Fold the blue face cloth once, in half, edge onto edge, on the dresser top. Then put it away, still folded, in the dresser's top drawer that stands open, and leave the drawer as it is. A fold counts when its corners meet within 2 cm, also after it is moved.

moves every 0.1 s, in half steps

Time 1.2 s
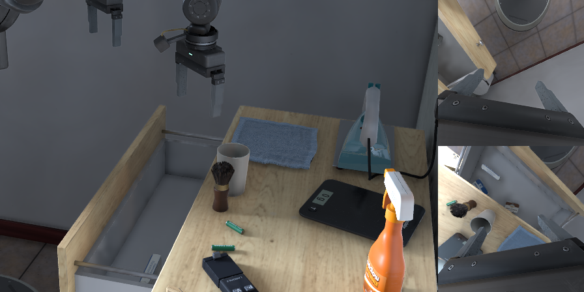C527 R496658601500600500440500580110e468559554 L434660701500600500440500580110e390556732

hold
R500498500 L500502500
Re496502499 L500508500e500508500
Re494508499 L500516500e500516500
Re490512497 L498522500e498522500
Re488514496 L498528500e498528500
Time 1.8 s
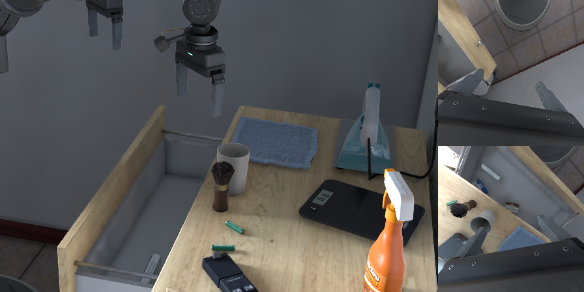C527 R496658601500600500440500580110e467561553 L434663701500600500440500580110e390559732

Re486516498 L500532500e500534500
Re484518498 L500538500e500538500
Re484520500 L500540500e500540500
Re484520500 L500542502e500542500
Re484520500 L500538500e500540502
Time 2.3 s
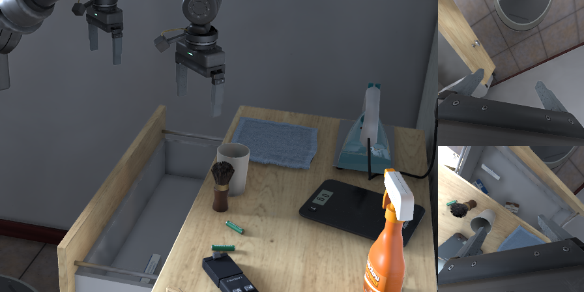C527 R496658601500600500440500580110e463566553 L434673701500600500440500580110e390569732

Re486520500 L500536500e500538502
Re486518502 L498534500e500534500
Re488514502 L500530500e498530500
Re492512503 L500524500e500524500
R500502500 L500516500e500516500
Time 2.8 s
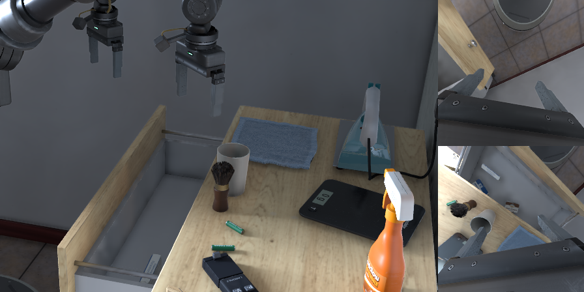C527 R496658601500600500440500580110e460570553 L434681701500600500440500580110e390578732

hold
hold
hold
R498500500
hold
R500500500500500500496
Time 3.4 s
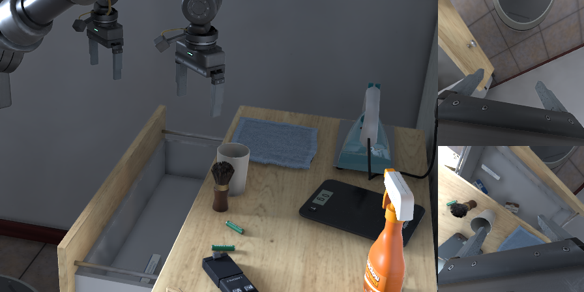C527 R496658601500600500440500580110e460570553 L434682701500600500440500580110e390579732

R504502499503500496500
R509504495507500491490
R518506490512500484500
R524506487518500476490
R529508484522502471500
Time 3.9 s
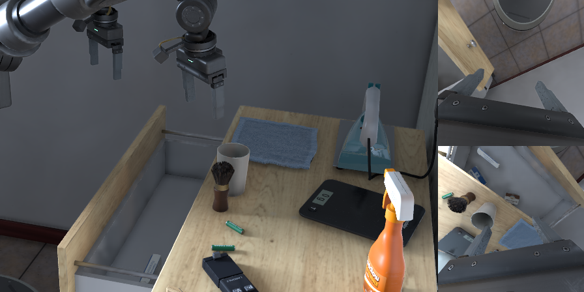C527 R500660599513599510440500580088e458576544 L434682701500600500440500580110e390579732

R531508484523502469491
R533506484523502469500
R533506482523500469491
R529506484520500473500e482608431
R522504489518500476500e483590451
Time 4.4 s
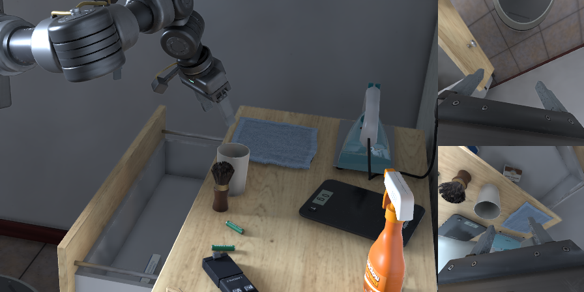C527 R508661595538588529440499580069e452599523 L434682701500600500440500580110e390579732

R518502490515502480500e477564462
R527506496513502482487e480546471
R546514501512502484500
R554520504508500487493
R544518506503500496500e525546510
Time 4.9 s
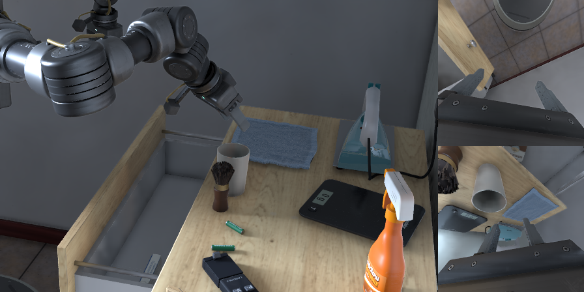C527 R518665594550578538441499580049e450611517 L434682701500600500440500580110e390579732

R527512508498502502500e541570522
R521508511495502505500
R517510510495500505500
R517514510495500507500e539554536 Le500500502
R517512508495500505500e530518529
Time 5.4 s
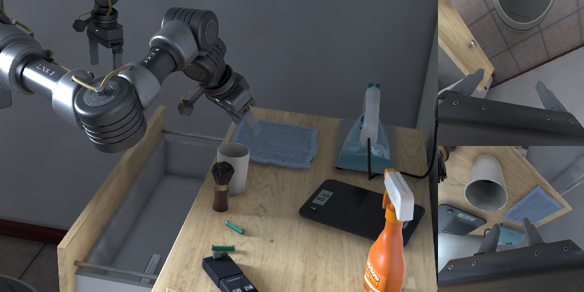C527 R524668597546582535441499581049e461630525 L434682701500600500440500580110e390579732

R517508508495502505500e525498526 Le500500500
R517510508495502507500e523494522
R523510511495500507493e526490528 Le498500500
R532516519493500509500e535484539 Le498498500
R538520520490500511500e540478548 Le500502500
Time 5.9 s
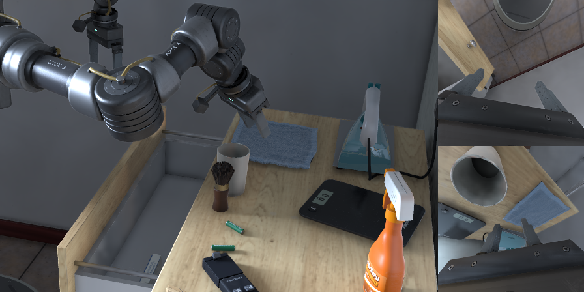C527 R530671601540587530441499581042e468628532 L434682701500600500440500580110e390579732

R540520520490500513500e541476554 Le500500502
R543522522488502514492e543476565
R556532530485502520500e555466595
R571540539482500524494e564458628
R570536536483500522500e559458640
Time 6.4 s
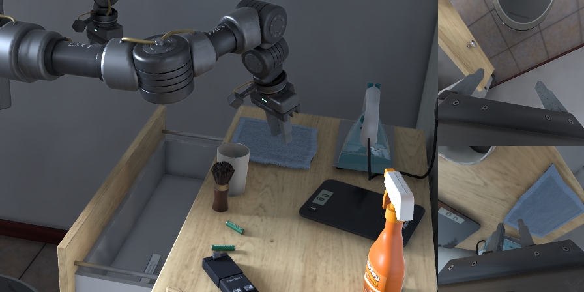C527 R545679608524595519441499581028e481620554 L434682701500600500440500580110e389579732

R560530533483500520500e544466642
R549526525486502516497e534472646
R538522520490502513500e521482636 L498500500
R530520514492502511500e512498645
R523510511493500505500e505508618
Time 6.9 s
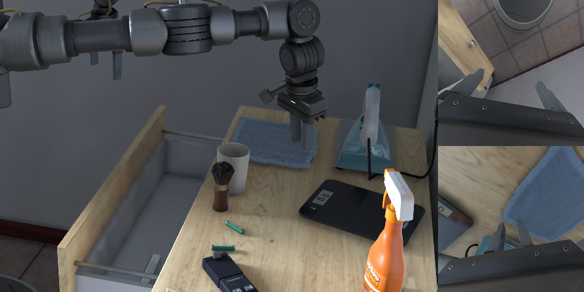C527 R555685613511599509442499582025e488614592 L434682701500600500440500580110e390579732

R513500508e499508561
Re500504514
hold
hold
hold
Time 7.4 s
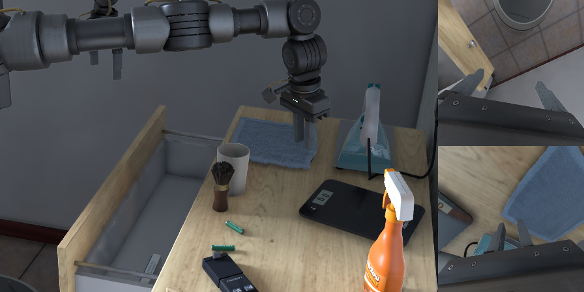C527 R556685614511599508442500582025e488615599 L434682701500600500440500580110e390579732

hold
R500500502
hold
hold
hold
R498514500
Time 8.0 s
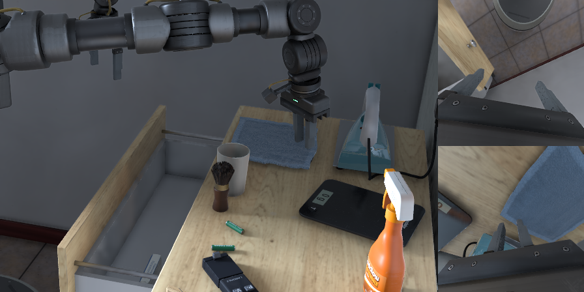C527 R556685614511599508442500582025e488615600 L434682701500600500440500580110e390579732

R498530500e501512482
R499544496500500502500e503516482
R499548496e500518488
R496542497500502502500e499520494
R498530500e501518496
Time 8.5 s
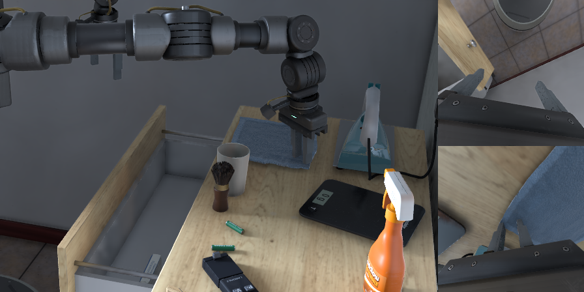C527 R556695614510599507443500582025e489619596 L434682701500600500440500580110e390579732

R498524500e500516498 L498500500
R500520500e500512498
R500512500e500506498
Re500506500
hold
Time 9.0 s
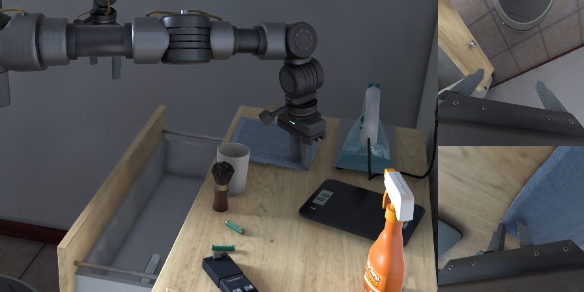C527 R556698614511599507443500582025e489621596 L433682701500600500440500580110e390579732

hold
R500508500
R500506500498498502493
R500506502
R497506504500500500490
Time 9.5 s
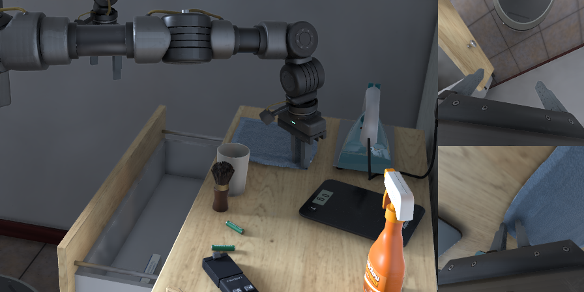C527 R556698614510599507442500582019e489621597 L434682701500600500440500580110e390579732

R495506505
R495506505500500500496
R495506507
R495506507
R497506508500500502495
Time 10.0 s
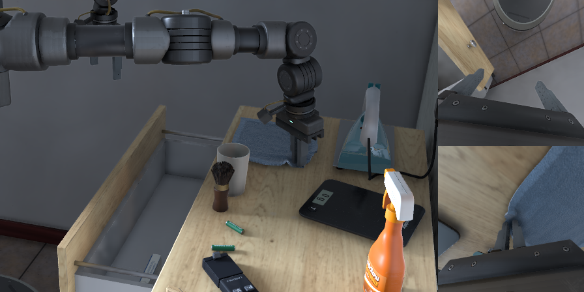C527 R555698615510599507443500582009e489621594 L434682701500600500440500580110e390579732

hold
hold
hold
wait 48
R502494498500500500509
R503482496500500500519
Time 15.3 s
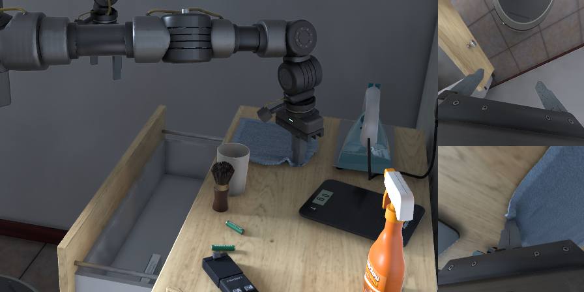C527 R555697615510599506443500582006e489620596 L434682701500600500440500580110e390579732

R505466495e499472494
R503456492500500500511e497464495
R501458492e497474504
R501468496
R502486498
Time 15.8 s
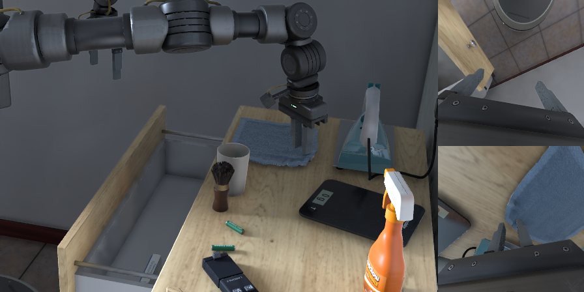C527 R555688614510599507443500582025e488614596 L434682701500600500440500580110e390579732

R502496500
hold
hold
hold
R500500500
R498508502500498500503
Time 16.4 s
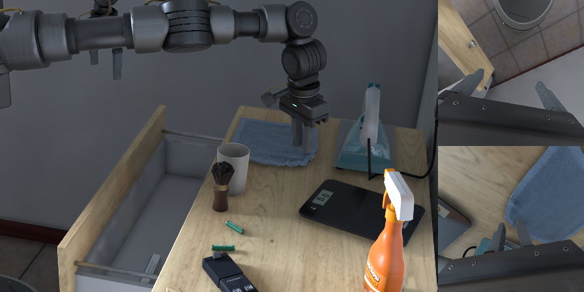C527 R556688614510599507443500582025e488614597 L434682701500600500440500580110e390579732

R495524507500498502500
R492536511497498504500
R492540513497498504500
R493536509
R495528503
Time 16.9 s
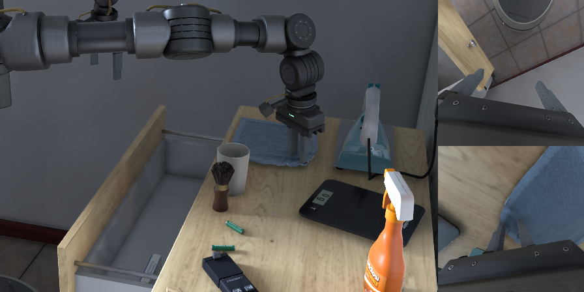C527 R554696616507600505441500581028e489619599 L434682701500600500440500580110e390579732

R498520500
hold
R498506502500498500493
R497506504
R495506505500500502490
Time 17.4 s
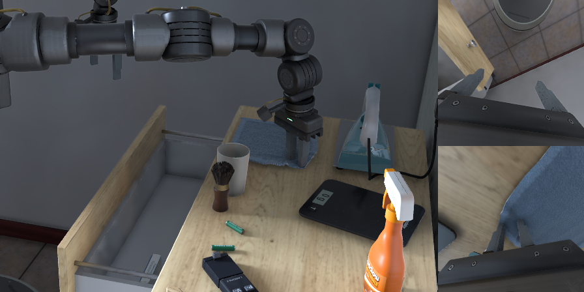C527 R554698616508600506441500581021e489620597 L434682701500600500440500580110e390579732

R495506507500500502494
R495506509500500500491
R495506509
R495506505500500500495
R497506504
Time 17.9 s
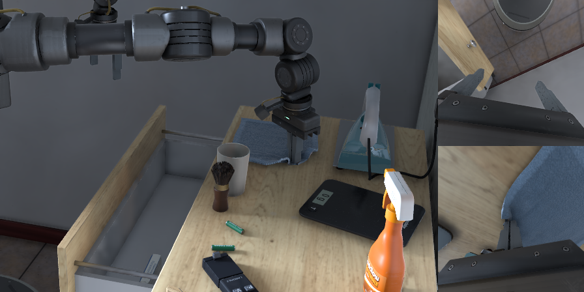C527 R552697618508600505441500581000e489619596 L434682701500600500440500580110e390579732

hold
hold
hold
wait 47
R502506498500500502512
R503506496500500502522
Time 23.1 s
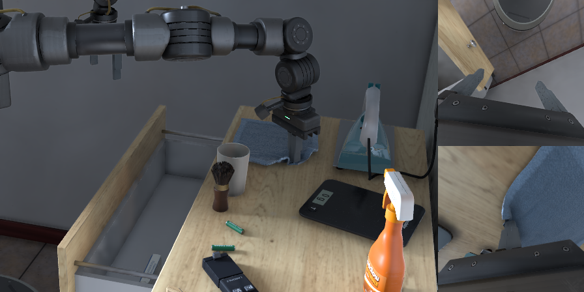C527 R552697618507600505441500581000e489619597 L433682701500600500440500580110e390579732

R505506493
R508506489500500500527
R510506487
R510506489500500500509
R508506489
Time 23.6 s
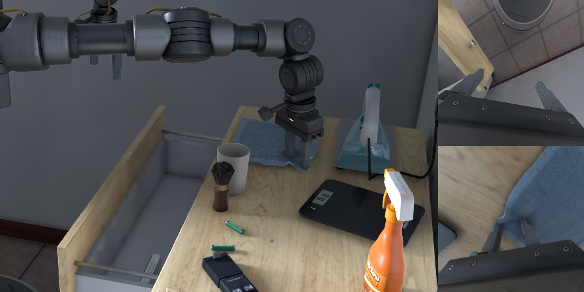C527 R554698616507600505441500581040e489621600 L434682701500600500440500580110e390579732

R507506491
R505506491
R505502493
R503486494500498500500
R503470496502492498496
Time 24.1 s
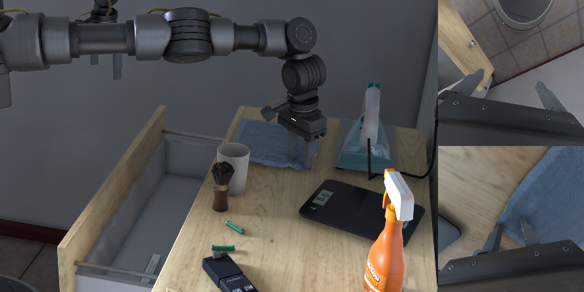C527 R555696614507600505440500580041e489621602 L434682701500600500440500580110e390579732

R501468496505482497500
R501476494507472495497
R501484492507464495500
R501488492507462495497
R501488492507462495500
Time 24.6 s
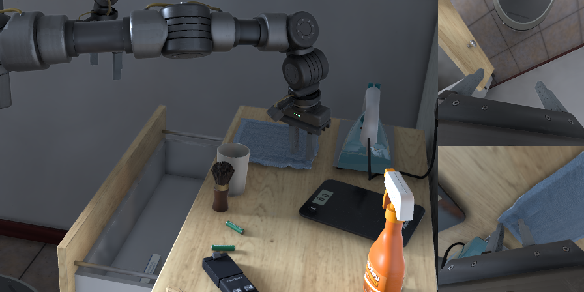C527 R556691612509599513420499560031e489615592 L434682701500600500440500580110e390579732

R501488492509462493500
R499488494507464495500
R501488494507466495496
R501490496505472495500
R501494496505482497500e496488485
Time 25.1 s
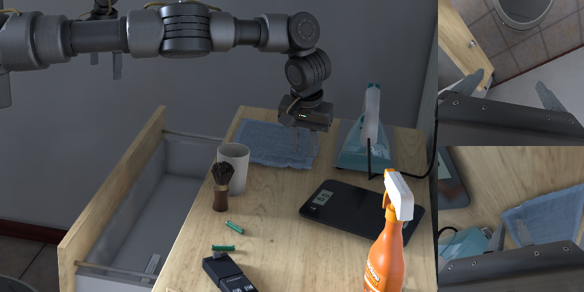C527 R556688611508597522406500534027e488613586 L434682701500600500440500580110e390579732

R500496498502492498500
hold
R500500500500500500500
hold
hold
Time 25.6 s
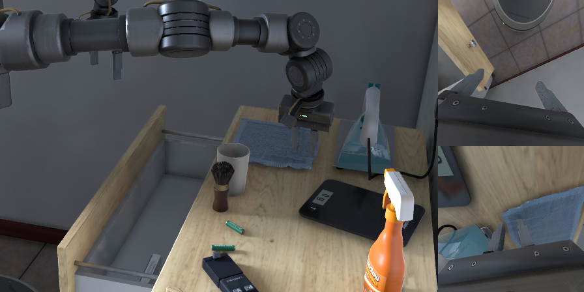C527 R556688611508597523405500532027e488612585 L434682701500600500440500580110e390579732

hold
hold
R498498500
R498498498
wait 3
R500514500
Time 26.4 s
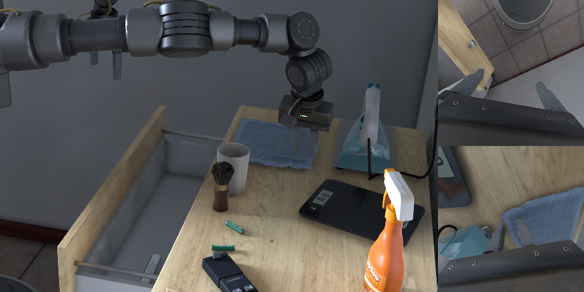C527 R556687610508597523405500532027e488612584 L434682701500600500440500580110e390579732

R500530500502500500500
R502540500504500499500e501534496
R502538500
R500532498
R500522500
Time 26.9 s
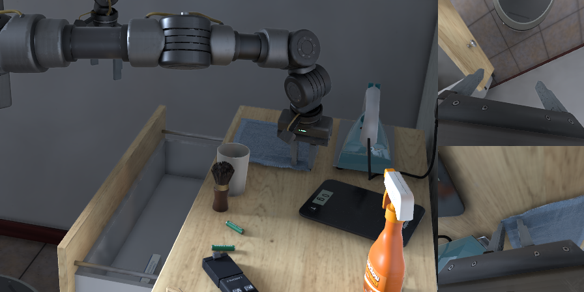C527 R556696610508597524405500532027e488618583 L434682701500600500440500580110e390579732

R498512500
R498504502500500500493
R496504501
R494504501500500500490
R492504503
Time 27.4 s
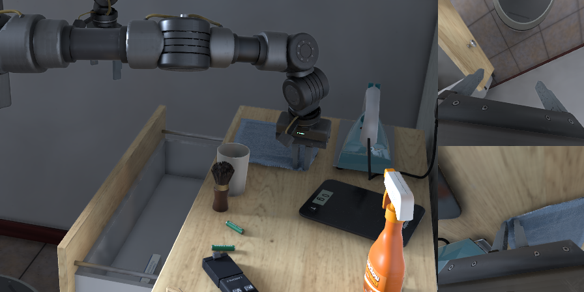C527 R556697611508597524405500532014e488619581 L434682701500600500440500580110e390579732

R492504503500500500495
R492504503
R492504503
hold
hold
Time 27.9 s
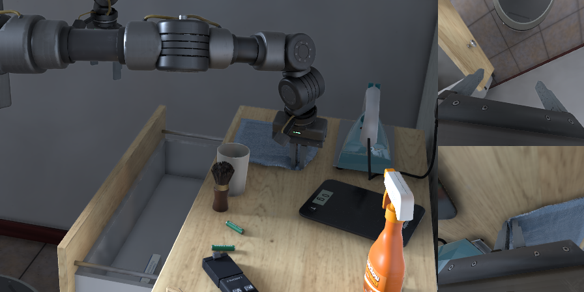C527 R554697611509597525405501532008e488618578 L434682701500600500440500580110e390579732

R498504500500500502500
R498504500500500502495
hold
hold
hold
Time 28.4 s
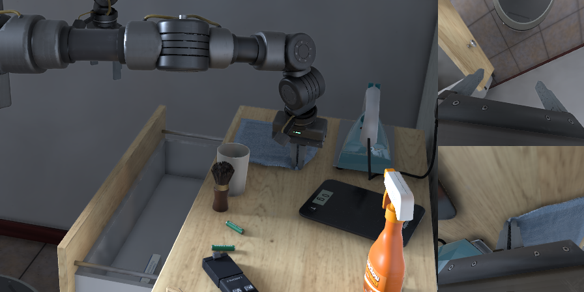C527 R554697611508597525405500532004e488618579 L434682701500600500440500580110e390579732

hold
hold
R492488501498498500500
R481470503496496497500
R467446507493494493500
R454432510489492490500
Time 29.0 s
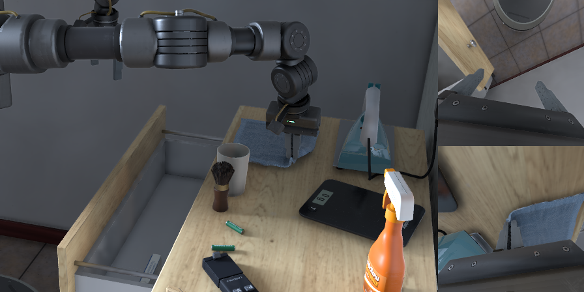C527 R549690612511597521404504529003e486614573 L434682701500600500440500580110e390579732

R448432513486490488500
R443442514484486486500
R443458514480484483500
R443476514480484483500e487472480
R441496516480484483500e489472490
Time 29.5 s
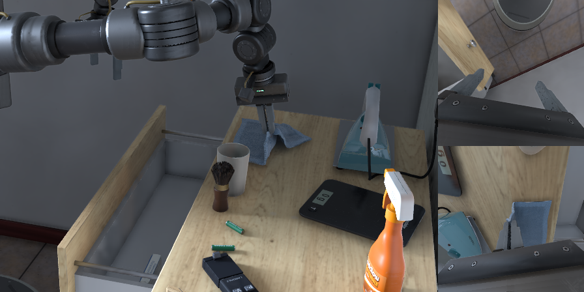C527 R534679616524597508404522515003e482605563 L434682701500600500440500580110e390579732

R441516514480486483500e494480499
R448536513484488486500e501496506
R454548512488490488500
R466548509491492493500
R477540505
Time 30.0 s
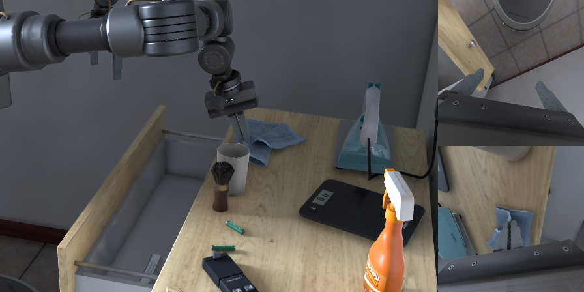C527 R523688618534594499406534503003e482604564 L434682701500600500440500580110e390579732

R488522502
R496508501
hold
hold
R494508497
R489516492
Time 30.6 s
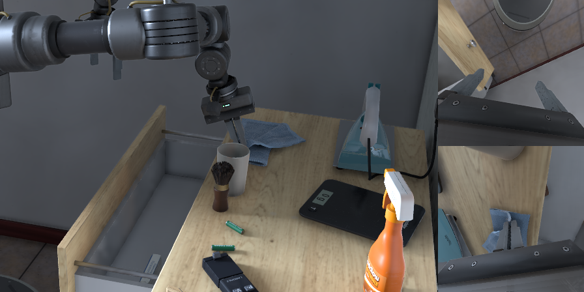C527 R521691618534594499406534503003e483606564 L434682701500600500440500580110e390579732

R489522492
R493520495500500500519
R494512499
R494504501
R490498501499498508500
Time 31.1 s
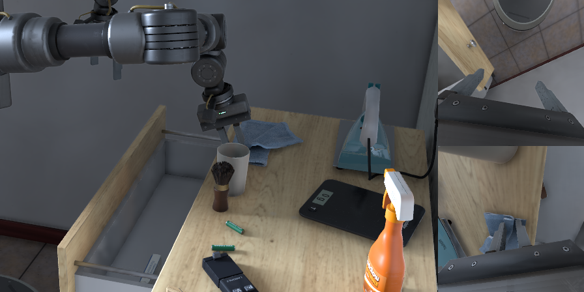C527 R519695617533594499406533503022e483608563 L434682701500600500440500580110e390579732

R482496499499498518500
R476494501502500529500
R471494502501500535500
R469498502501500536500
R471506502501500533500
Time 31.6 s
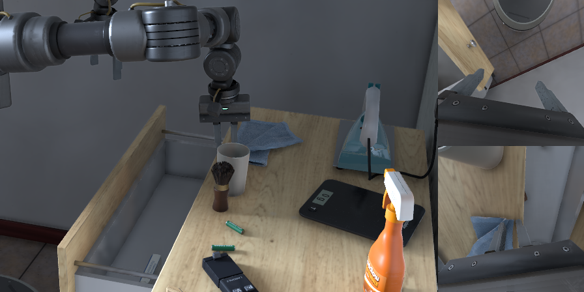C527 R513694618507600500400507503022e483607565 L434682701500600500440500580110e390579732

R478512501501500520500
R486516500501500510500
R492514501
R496510501
R498506500
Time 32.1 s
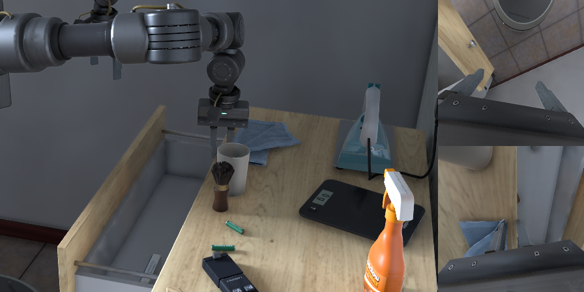C527 R510697618500600500400500503023e484609566 L434682701500600500440500580110e390579732

R498500500
R498484500
R500464500500502500500e494476499
R515448510502508498500
R531442521505516497500e497464520
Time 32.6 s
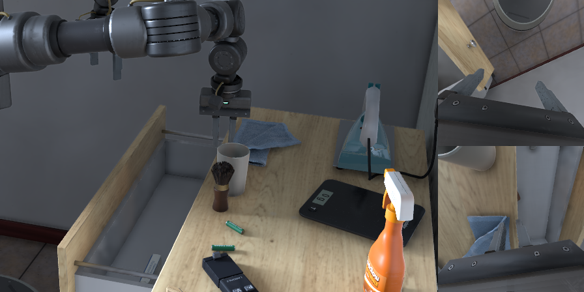C527 R512689619501600502400501507022e483605566 L434682701500600500440500580110e390579732

R550460533507526497500e503476533
R567484542511534495503e508492540
R576498545511538495500
R578498546511538494500
R578496548511538494500
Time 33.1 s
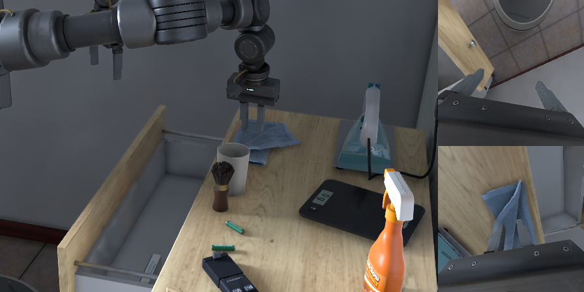C527 R530685630506599509407502537025e485603577 L434682701500600500440500580110e390579732

R576494545511536494500
R576496545513536494500
R576498545513538494500
R573498543511536494500
R569496540509534493500
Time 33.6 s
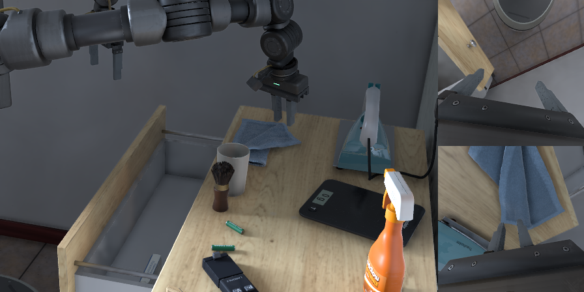C527 R547684641513598516422501563025e487608595 L434682701500600500440500580110e390579732

R556496532507528493500
R539496522505518495500
R521498511503510496500
hold
hold
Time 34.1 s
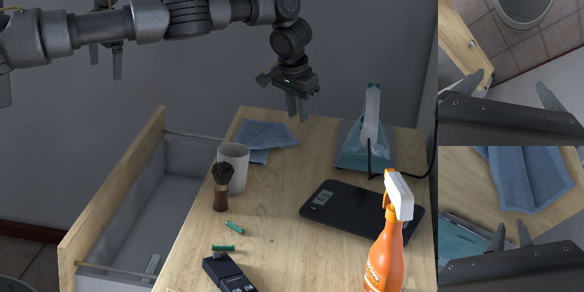C527 R556684646519597517432500574025e487611606 L434682701500600500440500580110e390579732

hold
R498510498500504502500
R497524495497510504500
R493540493497516506500
R493546493495520505500
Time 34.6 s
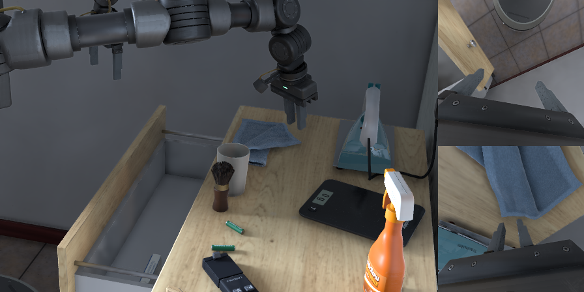C527 R555689645518597514439500579025e487614608 L434682701500600500440500580110e390579732

R495544493495518505500
R494536497497512504500e501518508
R496530497500506502500
R498522498500504500500
R500512500
